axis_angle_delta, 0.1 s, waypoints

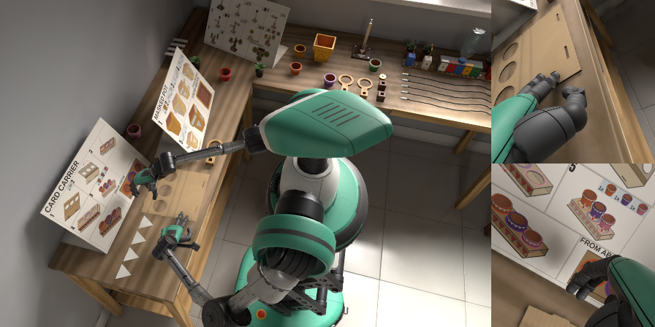R 601 -62 829, 1 19 -98, 100 -2 0, 57, tips 15 11 124, 24 82 125, 7 82 125, -10 40 66, -22 39 59. L 429 69 746, 0 4 -100, -22 98 4, 53, tips 52 -87 76, 36 -147 92, 14 -162 89, -10 -38 59, -21 -38 55. Base. Camera 45 567 2153, 13 -54 -83, -97 -23 0

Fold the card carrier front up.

right position: 0.0 -0.1 -0.1; rotation: 0.02 -0.78 -0.62 0.3; gripper: 5.6; thumb: 0.0 0.0 0.0; index: 0.0 0.0 0.0; middle: 0.0 0.0 0.0; ring: 0.0 0.1 0.1; little: 0.0 0.0 -0.1
left position: 0.0 0.1 0.0; rotation: 0.98 0.13 -0.15 0.6; gripper: 5.0; thumb: 0.0 0.0 0.1; index: -1.4 -0.1 -0.1; middle: -0.9 0.7 1.1; ring: 0.0 0.0 0.0; little: 0.1 0.1 0.0
base: 0.0 0.0 0.0
